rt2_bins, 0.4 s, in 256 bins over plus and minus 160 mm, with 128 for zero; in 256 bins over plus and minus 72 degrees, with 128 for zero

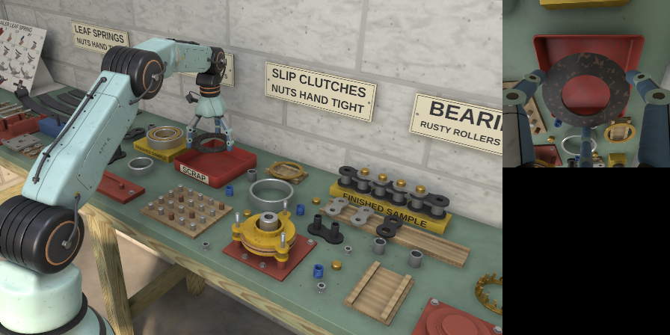R 606 140 98, 0 -1 -100, 83 -55 1, 126, tips 0 -73 147, 62 35 147, -61 35 147. Base. Camera -337 -685 707, 71 51 -49, 59 -81 0

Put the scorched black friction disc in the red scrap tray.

0 128 130 110 128 128 129 55 128 128 128 128 128 128 128 128 128 128 128 128
